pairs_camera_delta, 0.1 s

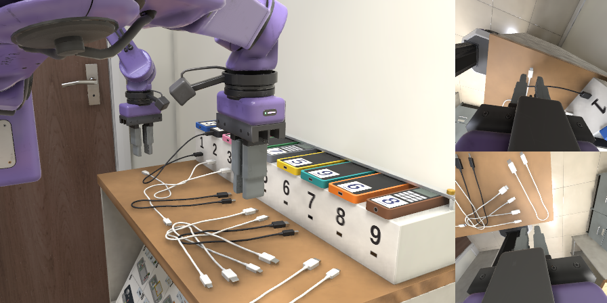R 28 46 620, 0 96 27, 46 24 -85, 14. L -218 -4 1194, 1 96 27, 80 -17 58, 20. Base. Camera 387, 0 -96 -27

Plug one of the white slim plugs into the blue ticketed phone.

R: position x=+0 y=+0 z=+0 | L: position x=+3 y=+11 z=-1 rotation rx=+0.0 ry=-0.5 rz=-0.1 | base forward=+0 left=+0 turn_left=+0.0
